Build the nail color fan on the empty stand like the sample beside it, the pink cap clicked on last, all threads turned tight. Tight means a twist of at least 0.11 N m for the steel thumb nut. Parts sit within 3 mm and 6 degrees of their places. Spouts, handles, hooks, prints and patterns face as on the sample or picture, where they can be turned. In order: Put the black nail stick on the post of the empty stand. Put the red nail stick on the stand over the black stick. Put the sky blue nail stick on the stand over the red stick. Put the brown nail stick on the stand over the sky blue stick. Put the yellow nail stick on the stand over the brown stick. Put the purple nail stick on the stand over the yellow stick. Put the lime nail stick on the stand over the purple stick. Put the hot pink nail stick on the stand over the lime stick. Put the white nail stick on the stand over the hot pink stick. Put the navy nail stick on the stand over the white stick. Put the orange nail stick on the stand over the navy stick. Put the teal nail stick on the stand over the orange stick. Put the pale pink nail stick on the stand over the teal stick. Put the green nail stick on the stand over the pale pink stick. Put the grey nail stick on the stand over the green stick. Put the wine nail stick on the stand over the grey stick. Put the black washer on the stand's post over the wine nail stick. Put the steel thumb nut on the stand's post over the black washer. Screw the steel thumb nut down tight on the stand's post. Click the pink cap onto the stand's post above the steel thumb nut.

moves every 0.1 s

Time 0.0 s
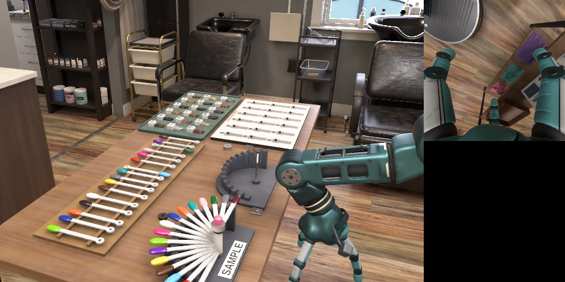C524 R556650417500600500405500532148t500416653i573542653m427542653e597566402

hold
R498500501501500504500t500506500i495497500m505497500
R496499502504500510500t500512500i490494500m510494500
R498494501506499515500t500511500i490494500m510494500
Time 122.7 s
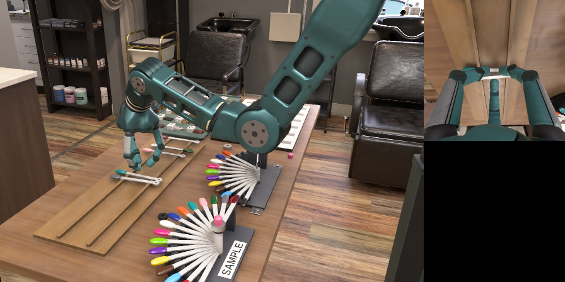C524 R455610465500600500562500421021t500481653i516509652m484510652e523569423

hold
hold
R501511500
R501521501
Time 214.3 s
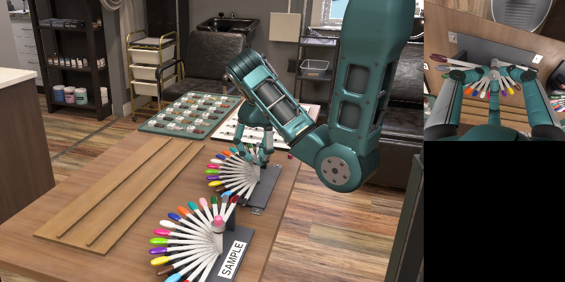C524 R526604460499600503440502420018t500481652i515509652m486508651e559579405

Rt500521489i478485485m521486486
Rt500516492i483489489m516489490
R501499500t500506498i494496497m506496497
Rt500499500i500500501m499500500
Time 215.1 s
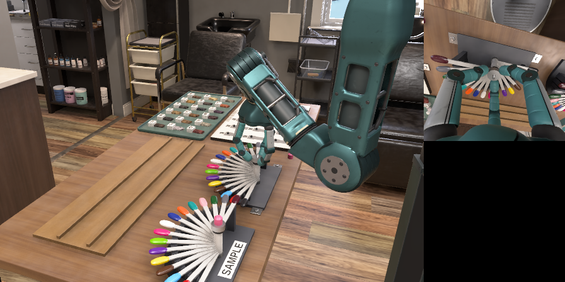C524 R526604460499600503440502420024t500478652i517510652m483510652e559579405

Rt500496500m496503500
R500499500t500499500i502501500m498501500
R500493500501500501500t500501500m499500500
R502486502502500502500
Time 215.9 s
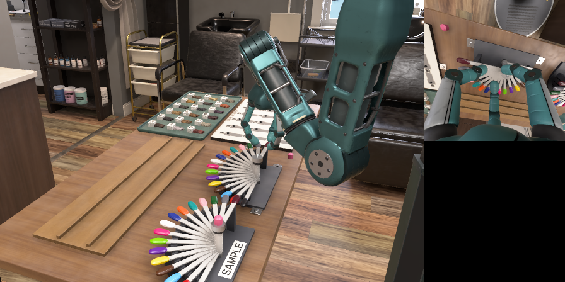C524 R533596470498600503441501419030t500476652i520512652m480512652e555578411

R541508555498497498500
R541514554499498499500
R537523547500498499500
R530530538500498499500
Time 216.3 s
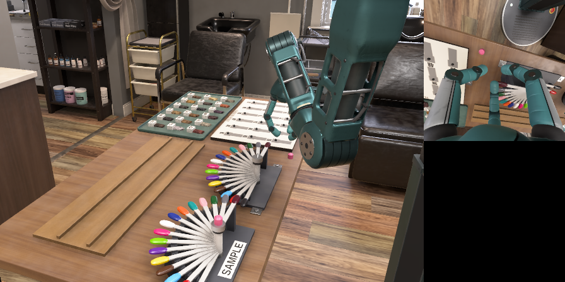C524 R550602492499600499444499417030t500476652i520512652m480512652e555577422

R517533522
R505530508
R499523500
R499513499
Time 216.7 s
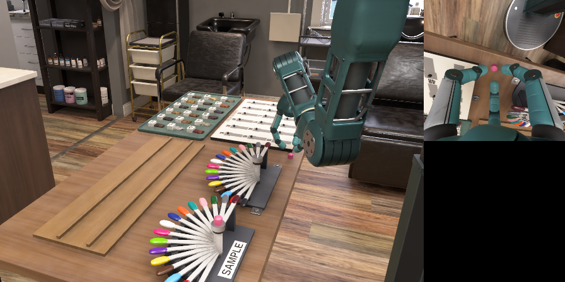C524 R554614498500600499445499417030t500476652i520512652m480512652e556577422

R500506499
hold
hold
hold
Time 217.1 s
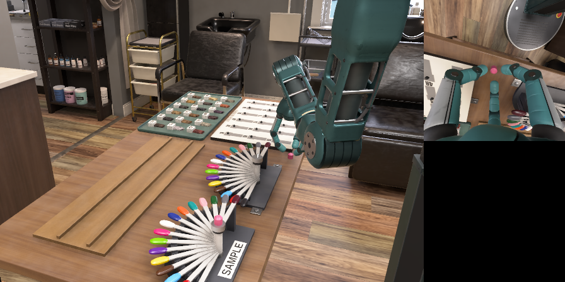C524 R554615497500600500445500417030t500476652i520512652m480512652e556577421

R499504500
R500508500
R500510500
R500509500
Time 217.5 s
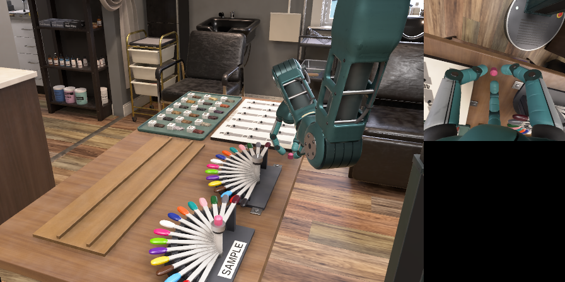C524 R554618498500600500445500417030t500476652i520512652m480512652e556577420

R500506500
R500503500
R500501500
hold
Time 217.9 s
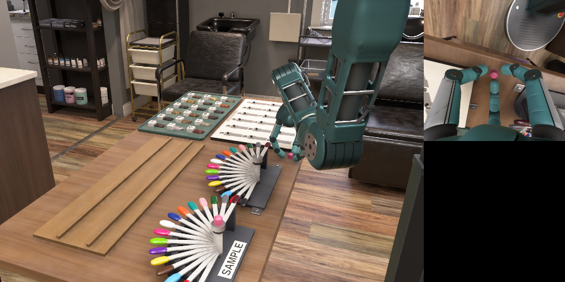C524 R554620497500600500445500417030t500476652i520512652m480512652e556577420

hold
Rt500502500i498499500m501499500
Rt500505500i496498500m503498500
hold
Rt500505500i496498500m503498500
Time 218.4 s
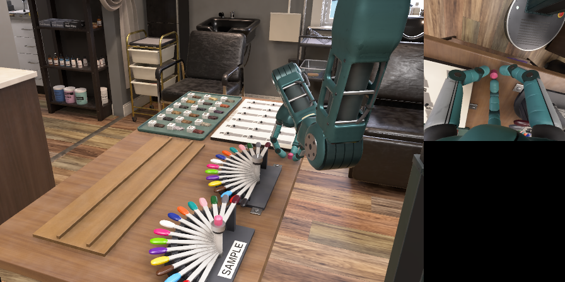C524 R554620497500600500445500417023t500481652i517510652m482510652e556577420

Rt500504500i496498500m503498500
Rt500504500i496498500
Rt500504500i496498500m503498500
Rt500504500i496498500m503498500
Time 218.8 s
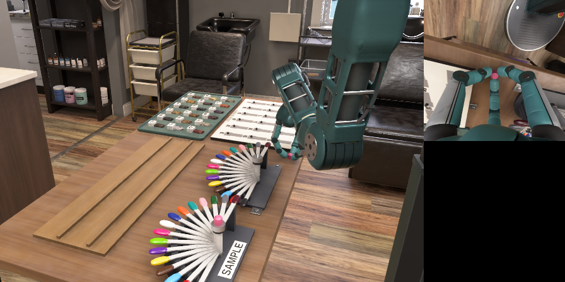C524 R554620497500600500445500417014t500486652i513507652m485509652e556577420

Rt500505500i496498500m503498500
Rt500501500i499499500m501500500
Rt500504497i494496496m506497497
Rt500508495i489494493m511494494
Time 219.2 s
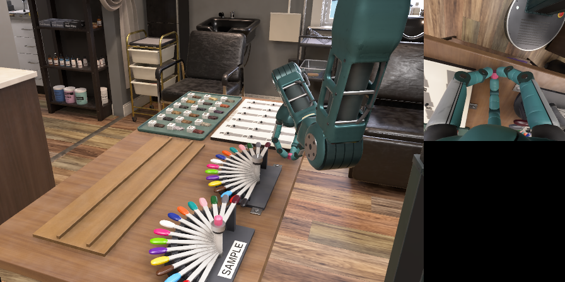C524 R554620497500600500445500417012t500487653i512507653m486508652e556577420

Rt500510494i487492491m513492492
Ri488493493
hold
Rt500509496
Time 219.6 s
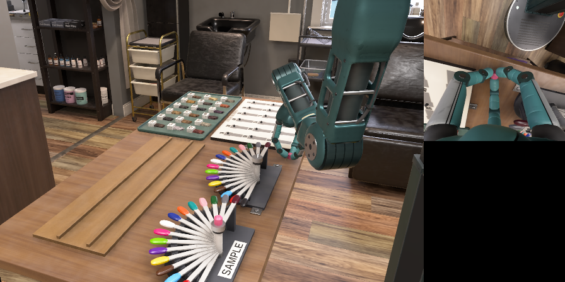C524 R554620497500600500445500417009t500488651i510506652m487508651e556577420

hold
R500499500
R500494500
R500487500
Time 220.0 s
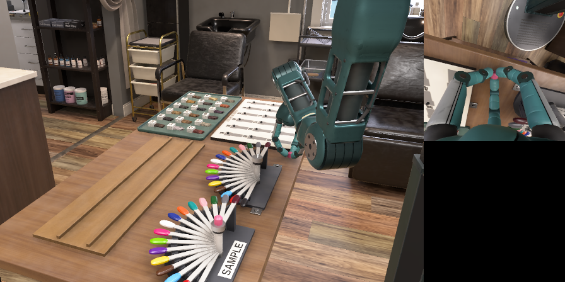C524 R554618498500600500445500417009t500488652i511506652m487508651e556577420

R498474498500499500500
R495464494500497500500
R487461483500493500500
R478464471500488500500
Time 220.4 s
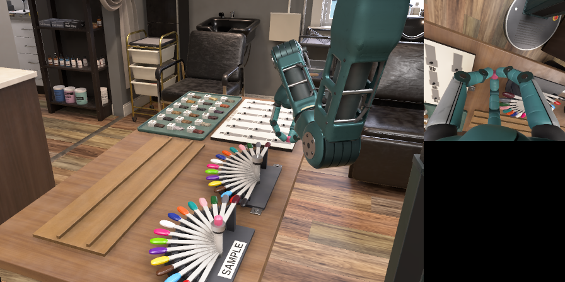C524 R551604493500600501451501413009t500488652i511506652m487508651e555577421

R473469463499485500500
R470474459499484500500
R469480457499483500500
R468485457499483500500
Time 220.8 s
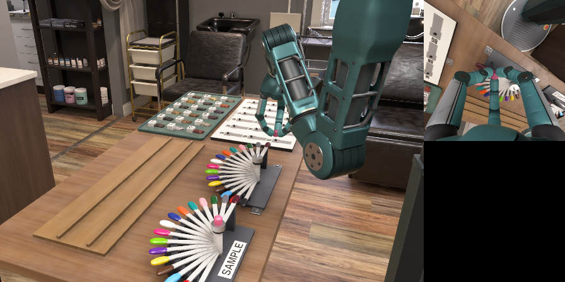C524 R538593475501600501473501404009t500488652i511506652m487508651e555578414

R468491458499483500500
R470497460499484500500
R478506471499488501500
R487512483499493501500
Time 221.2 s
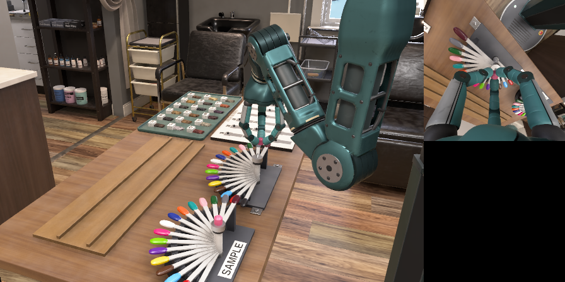C524 R527593461500600501492501400009t500488652i510506652m487508651e558579406

R495513493
R499509498
R499505500
hold
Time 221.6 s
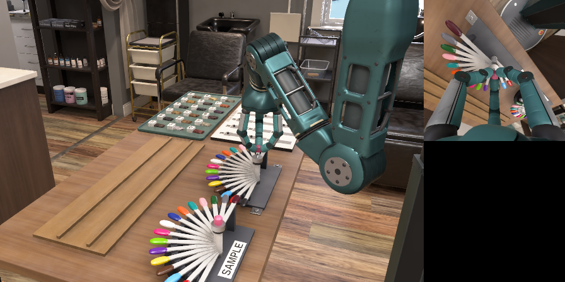C524 R527597460500600500493500400009t500488652i510506652m487508651e560579403

hold
hold
R500504501500499500500
R500507502
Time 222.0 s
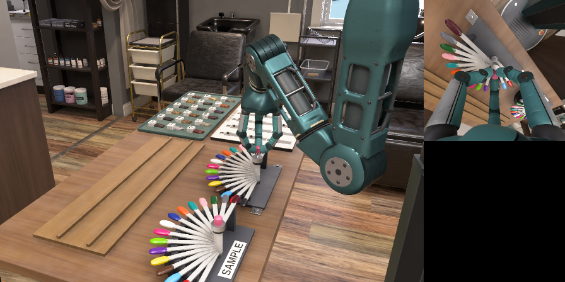C524 R526598460500600500494500400009t500488652i510506652m487508651e561579403

R500506501500499500500
hold
R500501499
R501501500
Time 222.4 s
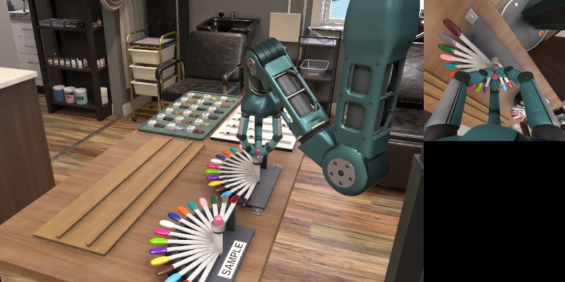C524 R526599460500600500495500400009t500488652i510506652m487508651e561579402

hold
R500501501
hold
R499502500
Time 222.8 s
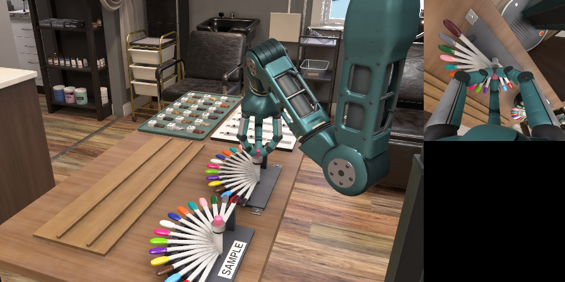C524 R527599461500600500495500400009t500488652i510506652m487508651e562579402

hold
hold
hold
R500501500t500505498i494497497m506496497
Rt500501500i499500500m501500500
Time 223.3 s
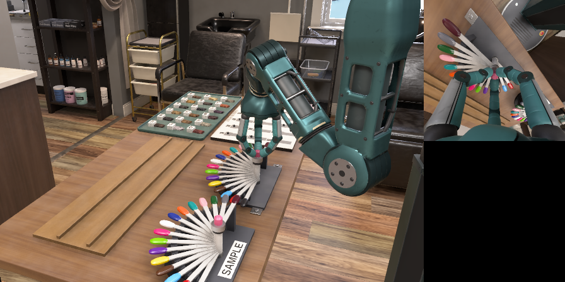C524 R526600461500600500495500400010t500488652i511506652m486508652e562579402

R500499499t500499500i501500500m499500500
R499496498t500498500i501501500m499501500
R499493499t500498499i502501499m498501499
R499492500t500498499
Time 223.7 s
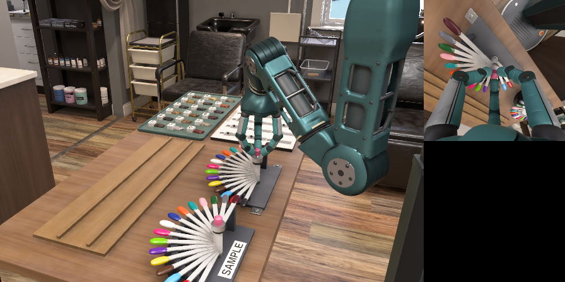C524 R526598460500600500495500400015t500485652i513507652m485509651e561579402

hold
Rt500498501i502501501m500500501
R500500499t500498501i502501501
Rt500498501
Rt500502500i498499500m501499500
Rt500505500i496498500m504498500
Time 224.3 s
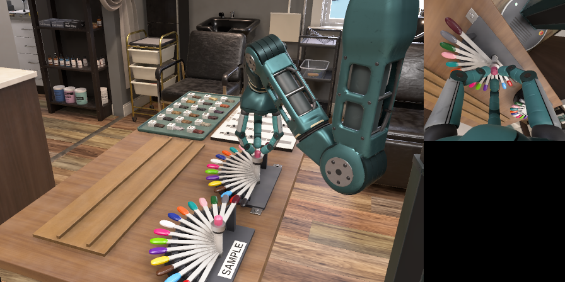C524 R526597460500600500495500400018t500483652i515508652m484509652e561579403

R500501500
R500502500t500505500i496498500m504498500
R500503500t500505500i496498500m504498500
Rt500505500i496498500m504498500
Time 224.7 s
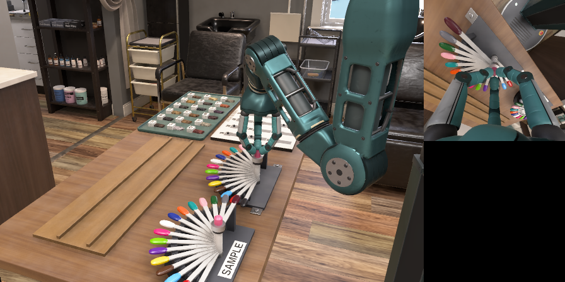C524 R526598460500600500495500400007t500490653i510506652m489507652e561579403

R500502500t500499500i498499500m504498500
R500503500i501500500m504497500
R500504500t500506497i493496496m506497496
R500505500t500508497i492495496m506496496
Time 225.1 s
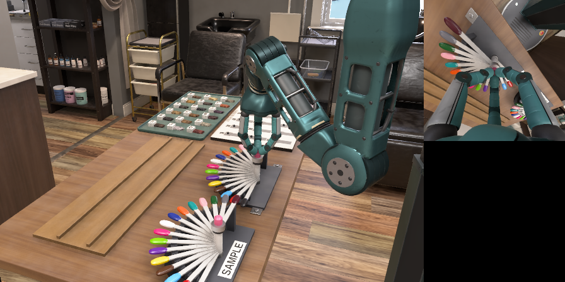C524 R526598460500600500495500400004t500490652i509505652m491505653e561579402

hold
hold
hold
R500510500
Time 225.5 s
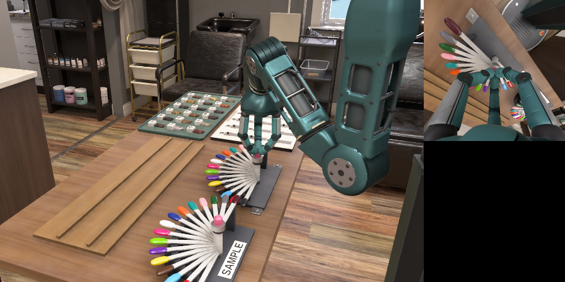C524 R526598460500600500495500400003t500491652i509505652m491505652e561579402

R500515499
R500515499
R500515499
hold
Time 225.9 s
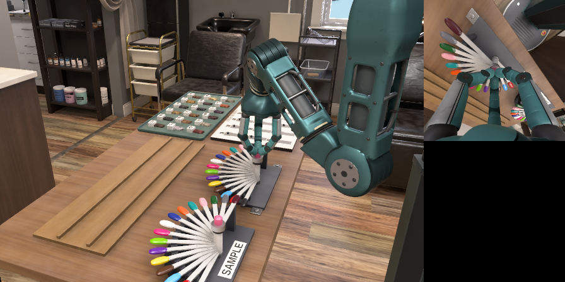C524 R526599460499600502495502400003t500492652i509505652m491505652e562578402

hold
R500510499
R500505499
R500499499
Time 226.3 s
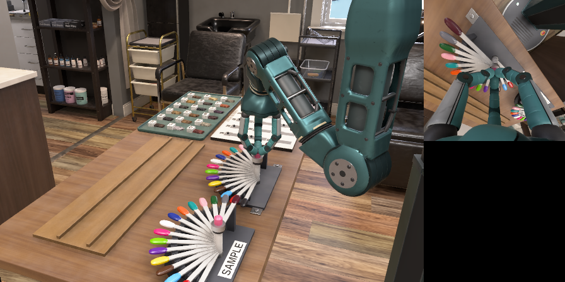C524 R526598460499600501495501400003t500491652i508505652m491505652e561579402

R500494499
R500494499
hold
Rt500505498i493496496m506496497
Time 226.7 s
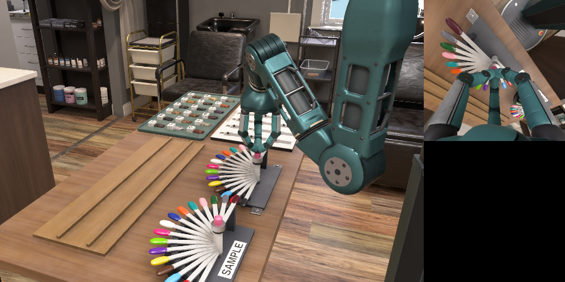C524 R526597460500600500495500400000t500493652i507504652m492504651e560579403

Rt500500501i499499501m500500501
Rt500503501i497498501m502499501
Rm503498500
Rt500502499i497498498
